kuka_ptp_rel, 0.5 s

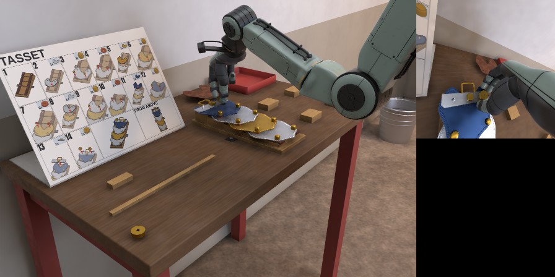R joints -7 15 99 -21 -83 32, 661 15 867, 0 0 -100, 88 -47 0, 34, tips 20 29 149, 31 82 150, 8 83 150, -13 48 80. Torso joints 660. Base. Camera -190 783 1277, 69 -58 -43, -65 -76 -1

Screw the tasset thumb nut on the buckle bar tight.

PTP_REL {A1 9.49, A2 -0.58, A3 0.60, A4 26.67, A5 4.95, A6 -41.05}
GRIP(34.2)
